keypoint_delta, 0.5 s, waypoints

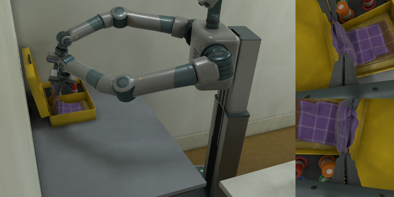R -507 858 1669, -30 95 -12, -88 -32 -36, 3. L -458 863 1549, -37 84 39, 93 30 22, 3. Base. Camera 1045, 2 49 87, 100 -4 0

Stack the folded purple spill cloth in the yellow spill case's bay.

R498541500488496493481489490 L496539501490501493483495492 B500500500
